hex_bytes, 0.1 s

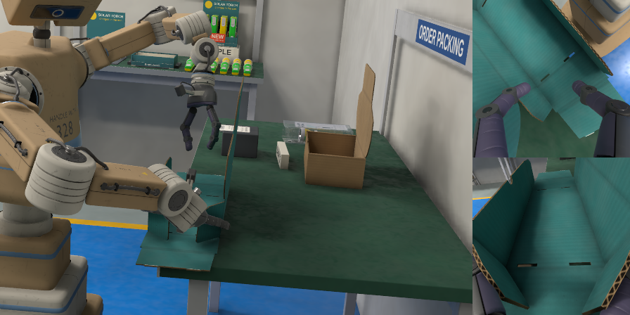R -67 528 1454, -2 41 91, 99 14 -4, 126, tips 0 -90 136, 0 89 137. L -57 441 1753, 3 93 -38, -73 28 63, 56, tips 0 36 146, 0 -36 147. Base. Camera 1347, 2 26 97, 100 -8 0

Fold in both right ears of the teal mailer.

80080080080080080000080080080080080080075285C81B8498D96698E7800800800800800800800800800
